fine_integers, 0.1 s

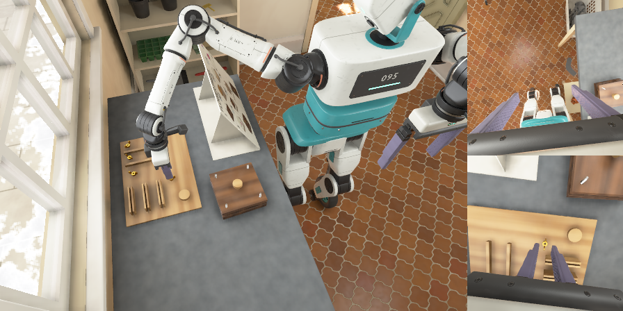R 70 -667 886, 0 0 -100, 100 -3 0, 30. L 369 -56 1165, 0 0 -100, 0 -100 0, 128. Base. Camera 650 -576 1769, -55 14 -83, 26 97 -1
7002,-66672,88632,-22470,-21905,10,2992,36866,-5624,116502,31415,15,-3,12800,0,0,0

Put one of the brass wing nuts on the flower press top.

6995,-66620,87137,-22613,-21758,10,2592,36866,-5607,116503,31413,15,-5,12800,-6,-8,-2
